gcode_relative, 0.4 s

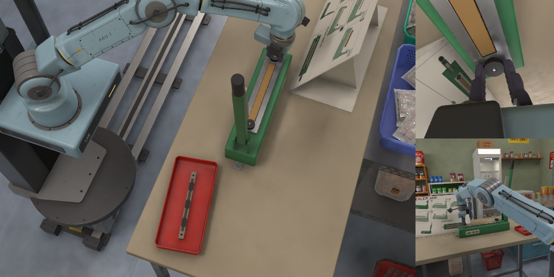R 673 305 89, 0 1 -100, -98 22 0, 26. Base. Camera 823 -599 1329, -18 42 -89, 94 34 -3

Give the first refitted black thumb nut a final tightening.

G91 G1 X-0.7 Y-2.8 Z0.0 A0.0 B0.0 C-12.5 S16.4
